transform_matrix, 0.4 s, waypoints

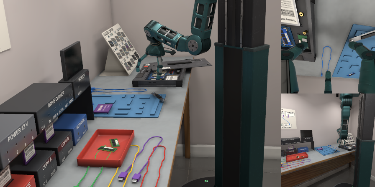R 131 -368 103, 16 -15 -98, 92 39 10, 124, tips 0 -70 153, 61 35 153, -61 35 153. Base. Camera 1215 1138 602, -53 -79 -31, -82 57 -6
matrix: -0.363 0.917 0.164 0.131 0.910 0.386 -0.149 -0.368 -0.200 0.096 -0.975 0.103; gripper: 0.124; thumb: 0.000 -0.070 0.153; index: 0.061 0.035 0.153; middle: -0.061 0.035 0.153
base: 0.000 0.000 0.000

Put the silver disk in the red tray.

matrix: -0.259 0.951 0.168 0.025 0.945 0.286 -0.161 -0.392 -0.201 0.117 -0.973 0.087; thumb: 0.000 -0.071 0.153; index: 0.062 0.036 0.152
